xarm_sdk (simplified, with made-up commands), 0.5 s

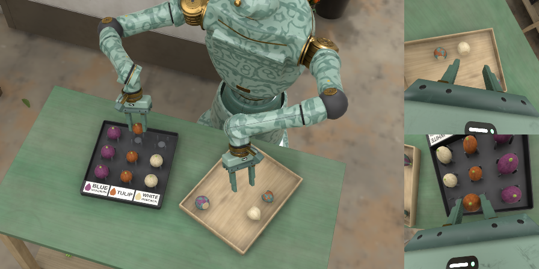R 578 -232 104, 32 26 -91, 27 -95 -17, 38. L 632 184 130, 41 34 -85, 76 -64 11, 54. Base. Camera 1446 366 1739, -49 -20 -85, -43 90 3
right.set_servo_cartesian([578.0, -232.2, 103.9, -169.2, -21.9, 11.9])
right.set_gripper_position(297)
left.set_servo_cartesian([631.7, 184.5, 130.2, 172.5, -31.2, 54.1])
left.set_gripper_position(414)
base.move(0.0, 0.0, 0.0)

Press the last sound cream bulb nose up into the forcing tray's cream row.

right.set_servo_cartesian([574.1, -240.3, 71.5, -180.1, -27.6, 14.9])
right.set_gripper_position(7)
left.set_servo_cartesian([648.8, 235.1, 89.0, 180.3, -30.3, 66.0])
base.move(-0.1, 0.0, 0.0)
